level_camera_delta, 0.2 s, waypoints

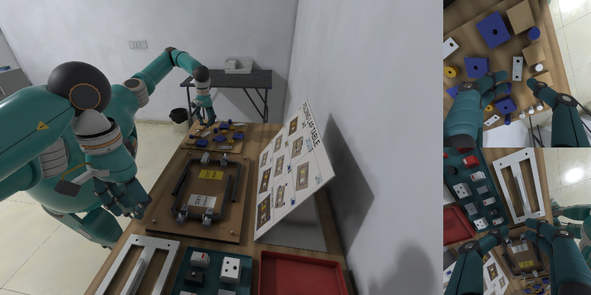R -190 325 288, 0 100 0, -90 0 43, 26, tips 0 -22 145, 12 21 147, -12 20 147. L -97 485 961, 0 100 1, -77 -1 64, 31, tips 0 25 145, 12 -23 146, -12 -23 146. Base. Camera 563, -2 55 83, 100 4 0

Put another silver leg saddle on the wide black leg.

R500500499499500501499t500500500i500500500m500500500 L501510501500500500499t500500500i500500500m500500500 B500500500
